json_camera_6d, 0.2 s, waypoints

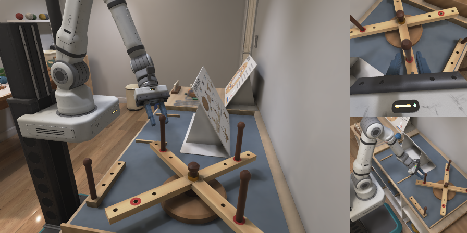R -52 15 737, 30 90 -32, -91 17 -38, 34. Base. Camera 480, -1 -92 -39
{"arm": {"position": [-0.052, 0.015, 0.737], "rotation": [0.283, -0.406, -0.869, -0.912, 0.167, -0.375], "gripper": 0.034}, "base": [0.000, 0.000, 0.000]}

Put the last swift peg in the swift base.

{"arm": {"position": [-0.102, -0.013, 0.725], "rotation": [0.108, -0.390, -0.914, -0.987, 0.066, -0.144], "gripper": 0.037}, "base": [0.000, 0.000, 0.000]}
